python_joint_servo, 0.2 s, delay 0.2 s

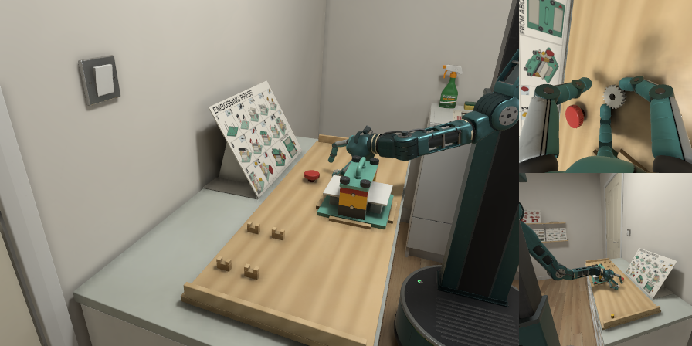R joints 60 18 60 -89 -50 -81, 201 -529 40, -24 -62 -75, 27 70 -67, 48, tips 0 -33 153, 28 16 152, -28 16 152. Torso joints 732. Base. Camera 1312 -329 528, -83 -36 -42, -39 92 -1
arm.servo_j([1.044, 0.316, 1.047, -1.555, -0.881, -1.418])
arm.gripper.move(0.048)
arm.move_thumb(0.000, -0.033, 0.153)
arm.move_index(0.028, 0.016, 0.152)
arm.move_middle(-0.028, 0.016, 0.152)
torso.move(0.732)
base.move(0.000, 0.000, 0.000)

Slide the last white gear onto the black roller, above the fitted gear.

arm.servo_j([1.044, 0.317, 1.044, -1.556, -0.881, -1.417])
arm.gripper.move(0.023)
arm.move_thumb(0.000, -0.026, 0.153)
arm.move_index(0.022, 0.013, 0.153)
arm.move_middle(-0.022, 0.013, 0.153)
base.move(0.000, 0.000, 0.001)
